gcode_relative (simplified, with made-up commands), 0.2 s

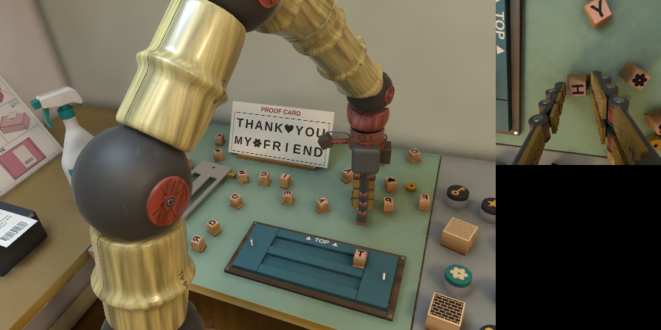R 469 -309 40, -1 0 -100, 99 -14 -1, 33. Base. Camera -248 -199 675, 81 14 -57, 10 -99 -11

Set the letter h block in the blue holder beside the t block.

G91 G1 X0.1 Y-0.6 Z-1.9 A0.0 B-0.2 C0.0 S32.5
